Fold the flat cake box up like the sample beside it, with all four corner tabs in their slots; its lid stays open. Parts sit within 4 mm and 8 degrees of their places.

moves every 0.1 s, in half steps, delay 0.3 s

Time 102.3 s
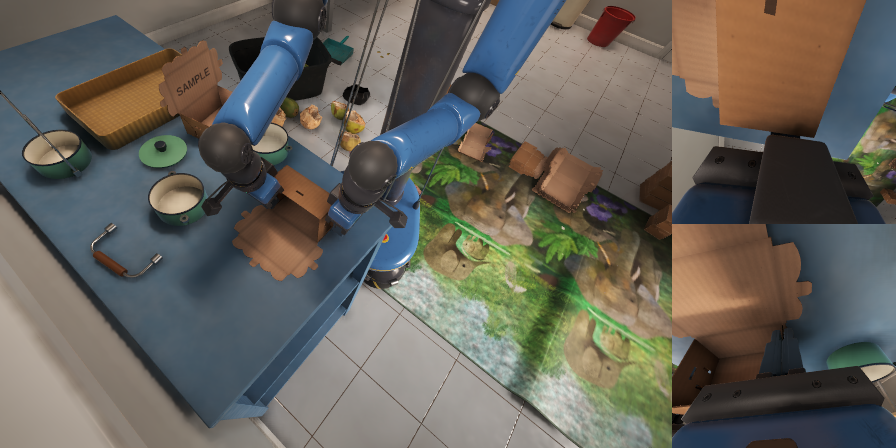C558 R478640355519594527419500558005e493569413 L516642339489599508559500581000e583589390

hold
hold
hold
L517498492
R502500499498502501500 L531496481501500502540
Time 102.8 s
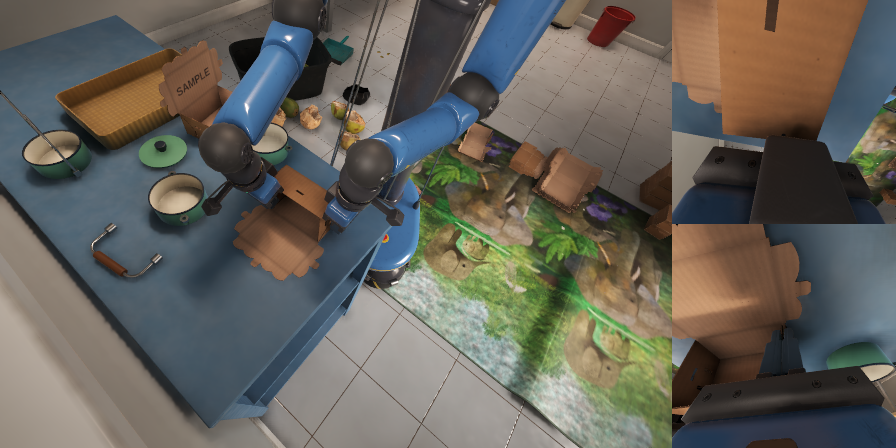C558 R478640355519594527419500558005e493569413 L515642340489599508559500581000e583589390

R500496497492500506500 L540494474500500500540
R500492497486500511500 L544492471499500498540
R500490497481500515500 L544492469499500498540
R499486496476500518500 L544490466498500497540
R498484494471500522500 L542488463496500495540
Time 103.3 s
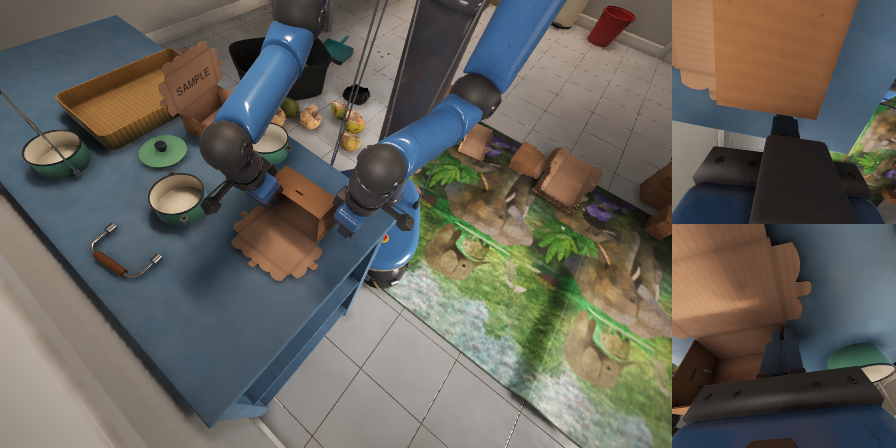C558 R478640354516596523419500558005e495572417 L521641336489599508559500581000e585589390

R497486492470500523500 L540486464496500495536
R495486491469500522500 L540486464496500495500
R494486489469500522500 L541488461496500495500
R493488488470500523500 L541488461496500495500
R493490485470500523500 L539488462496500495500
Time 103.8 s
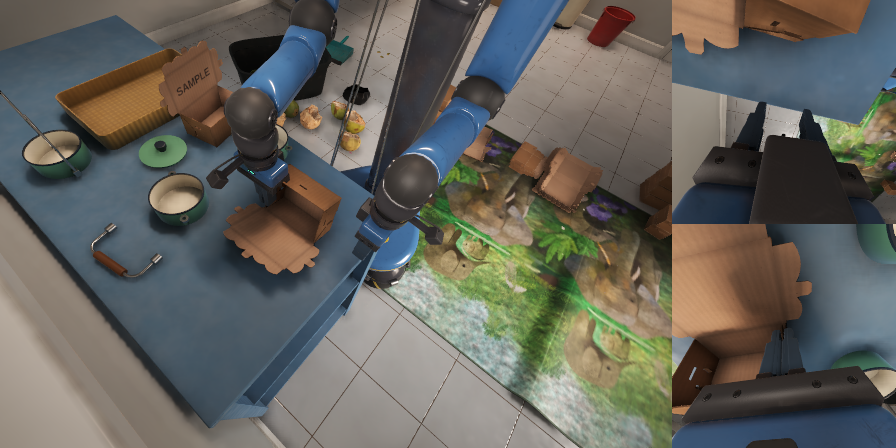C558 R476636353500600501419500559005e500580429 L531638328491599506559500581057e585589388

R492492483469500522500 L539488462495500494500
R489492483469500522500 L540488464497500492500
R489492483470500523500 L536490468496500495500
R491494482470500523500 L529490472498500497500
R491496482470500523500 L523492480498500497500
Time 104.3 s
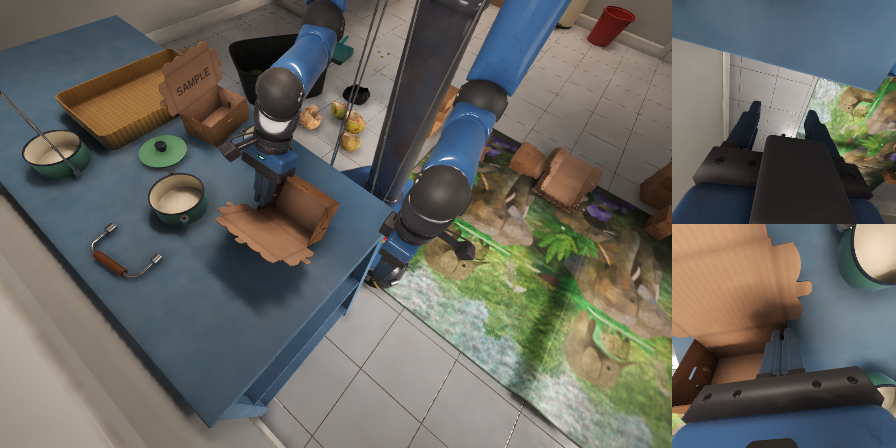C558 R474632349479594472419500559005e505586443 L542634317496600503559500581064e585589384

R489498483469500522500 L517496487
R491500485469500522500 L512500493
R491500485470500523500 L506502498
R492502486470500523500
R494504489469500522500
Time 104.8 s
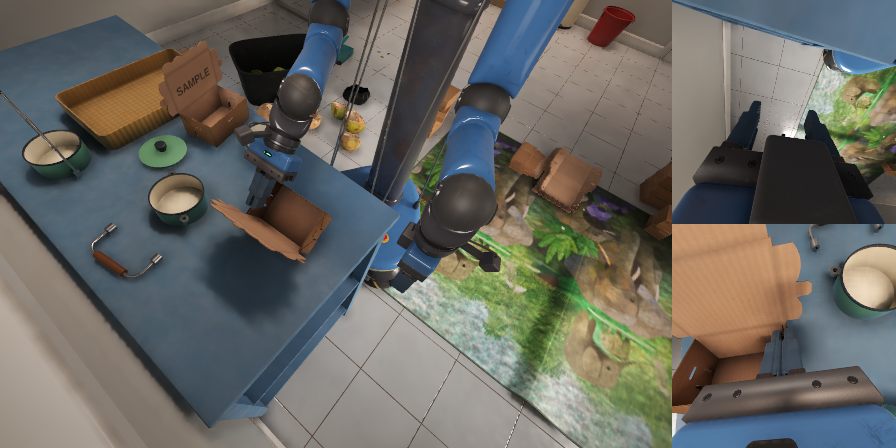C558 R470630344461575447419500559005e508589454 L549631310499600500559500581064e584588381

R497504492471500522500
R500504493475500520500
R501504494479500516500
R503506498486500511533
hold
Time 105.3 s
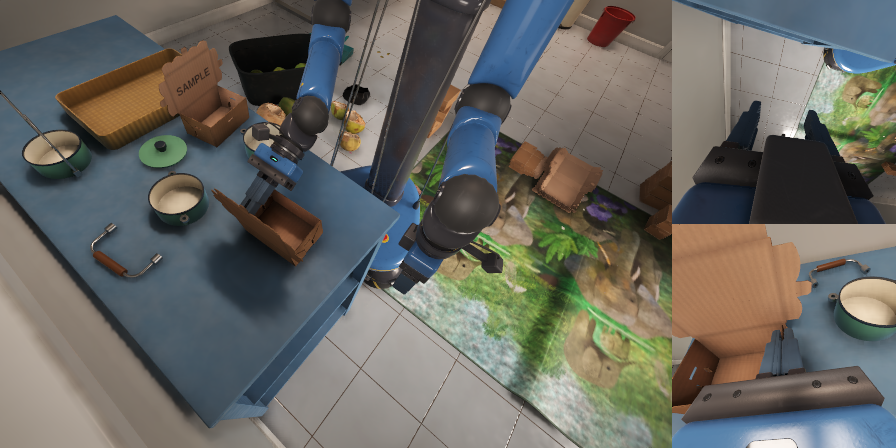C558 R467631340447545428419500559005e510590461 L549631310500600500559500581064e584588381

R503502500498500501500
hold
hold
hold
hold
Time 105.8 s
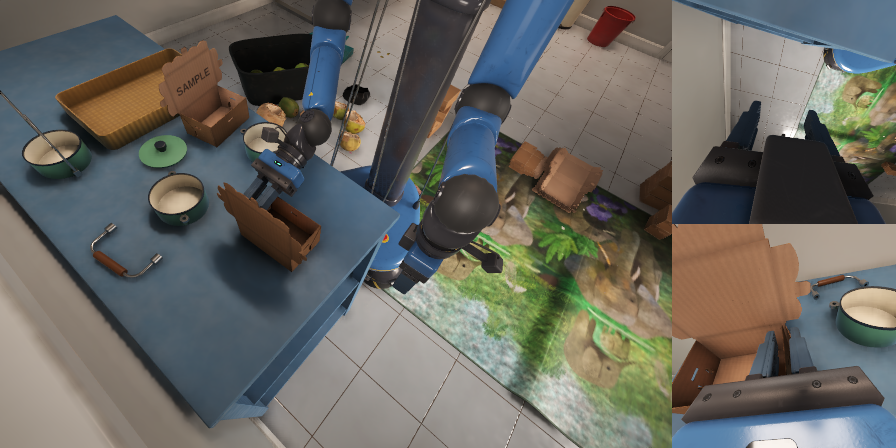C558 R467631340445535424419500559027e510590461 L549631310500600500559500581064e585588381

R500506497506500495500
R498512497513500490500
R496516495517500487500
R496518495522500486500
R495516494523500485500
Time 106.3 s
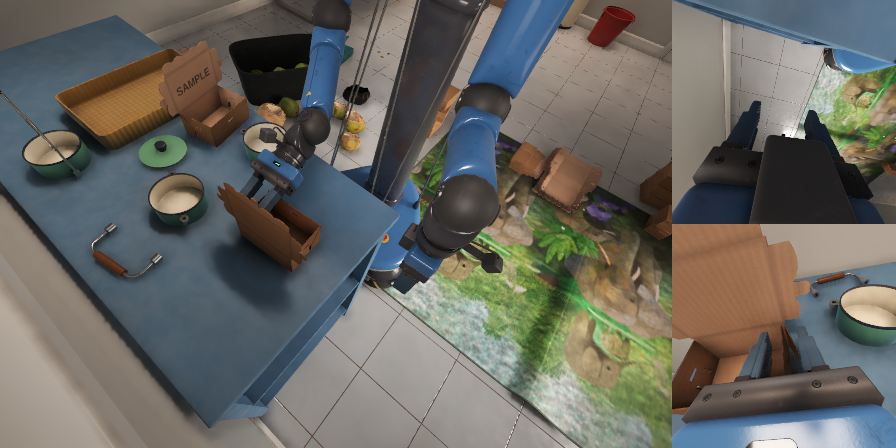C558 R466632340446540426419500559038e510590460 L549631310500600500559500581064e584588381

R496516495522500483500
R498514497517500487500
R499510498514500492500
R502506499
R504502499502500499500
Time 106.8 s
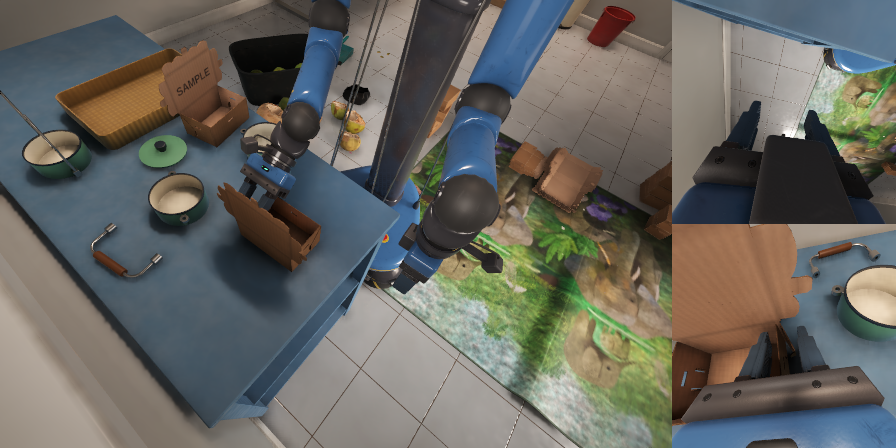C558 R465636338453560435419500559038e508589455 L549631310500600500559500581064e584588381

hold
R503502500500500500463
hold
hold
hold
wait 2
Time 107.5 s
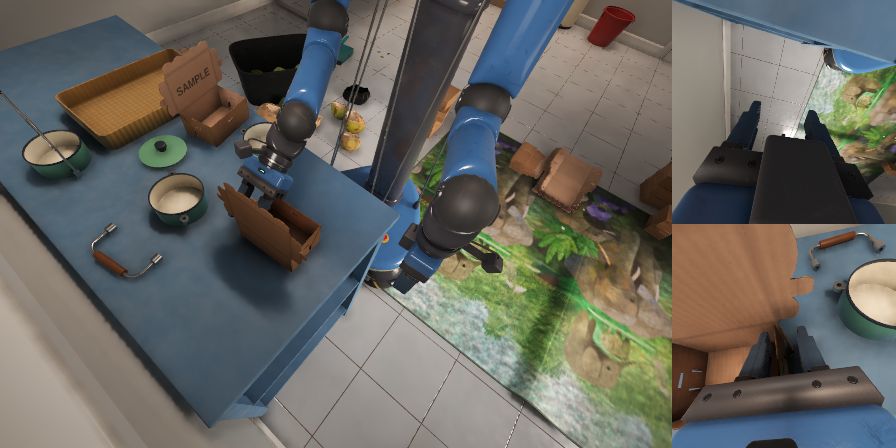C558 R464637338455564438419500559038e508589452 L549631310500600500559500581064e584588381

hold
hold
hold
hold
R503502500500500500525
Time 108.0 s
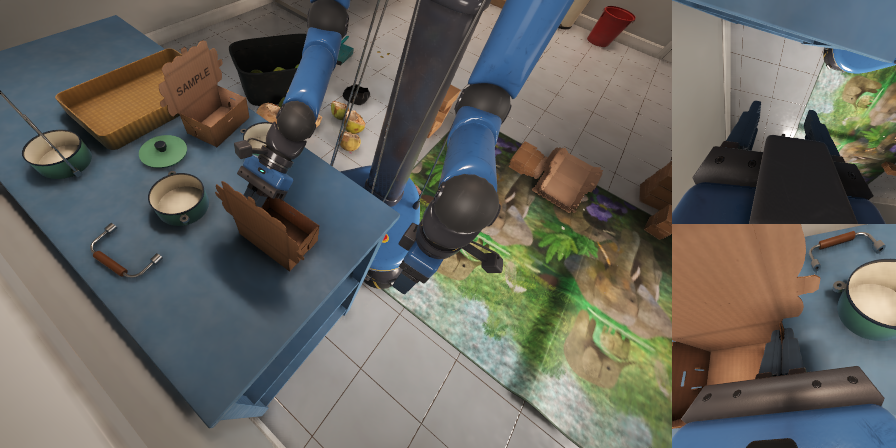C558 R464637338455564438419500559005e508589452 L549631310500600500559500581064e584588381

hold
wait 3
R504500499
R512488509
R522466526
R525450546
